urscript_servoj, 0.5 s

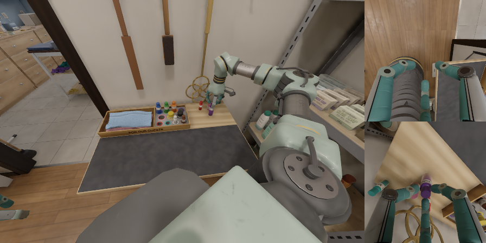R joints 90 75 -91 86 -125 104 87, 461 -542 93, 6 -3 -100, 31 95 -1, 29, tips 0 -23 147, 20 11 147, -19 11 146. L joints 126 64 -125 134 -116 89 41, 390 300 145, 18 1 -98, 98 1 18, 48, tips 0 32 147, 27 -16 147, -28 -16 147. Torso joints 268. Base. Head -36 46. Camera 90 -48 545, 56 -40 -72, -58 -81 0
servoj([1.5795, 1.3031, -1.5894, 1.5085, -2.1859, 1.8236, 1.5220]) # right
rq_move(204) # right
set_thumb([0.000, -0.023, 0.147]) # right
set_index([0.020, 0.011, 0.147]) # right
set_middle([-0.019, 0.011, 0.146]) # right
servoj([2.2059, 1.1120, -2.1768, 2.3352, -2.0209, 1.5493, 0.7167]) # left
rq_move(169) # left
set_thumb([0.000, 0.032, 0.147]) # left
set_index([0.027, -0.016, 0.147]) # left
set_middle([-0.028, -0.016, 0.147]) # left
set_torso([0.268])
set_base([0.000, 0.000, 0.0000])
set_head([-0.6209, 0.8001])

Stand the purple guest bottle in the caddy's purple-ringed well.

servoj([1.5614, 1.3030, -1.5874, 1.5083, -2.1798, 1.8011, 1.5331]) # right
rq_move(211) # right
set_thumb([0.000, -0.019, 0.147]) # right
set_index([0.016, 0.009, 0.147]) # right
set_middle([-0.016, 0.009, 0.146]) # right
set_middle([-0.027, -0.016, 0.147]) # left
set_base([0.000, 0.000, 0.0005])
